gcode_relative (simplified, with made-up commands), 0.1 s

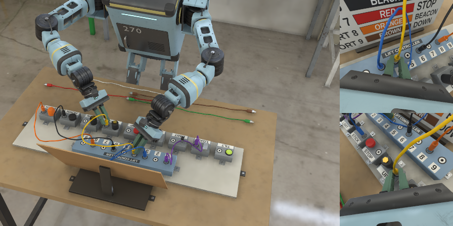R 626 -7 72, 33 55 -77, 86 -51 0, 13. L 743 166 76, 53 -37 -76, -57 -82 0, 13. Base. Camera 1641 486 1234, -69 -15 -71, -25 97 4

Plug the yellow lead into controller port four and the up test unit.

T1 G91 G1 X0.0 Y0.0 Z0.0 A0.0 B0.0 C0.0 S0.5
T2 G91 G1 X-0.2 Y0.2 Z-1.0 A0.0 B0.0 C0.0 S0.4
